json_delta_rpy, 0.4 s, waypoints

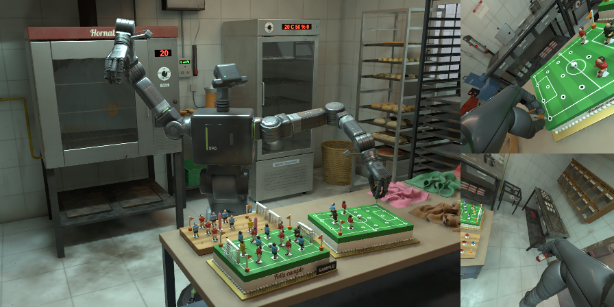R 374 -333 591, 0 0 -100, 100 0 0, 96, tips 15 -12 123, 21 106 124, 4 106 125, -13 107 122, -28 104 102. L 275 667 117, -3 6 -100, -88 -47 0, 6, tips 15 -35 124, 24 -54 125, 6 -56 126, -10 -43 56, -22 -42 51. Base. Camera 1995 283 756, -96 -12 -26, -12 99 -1

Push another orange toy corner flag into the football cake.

{"right": {"position": {"x": 0.1, "y": 0.1, "z": 0.0}, "rotation": {"roll": 0.0, "pitch": 0.1, "yaw": 0.0}}, "left": {"position": {"x": 1.5, "y": -1.3, "z": 0.1}, "grip": 0.00, "thumb": {"thumb_x": 0.7, "thumb_y": -7.9, "thumb_z": -2.1}, "index": {"index_x": -1.2, "index_y": 3.7, "index_z": -1.5}, "middle": {"middle_x": -0.1, "middle_y": 3.5, "middle_z": -1.4}, "ring": {"ring_x": -0.1, "ring_y": -0.3, "ring_z": 0.0}, "little": {"little_x": 0.4, "little_y": 0.0, "little_z": -0.1}}}
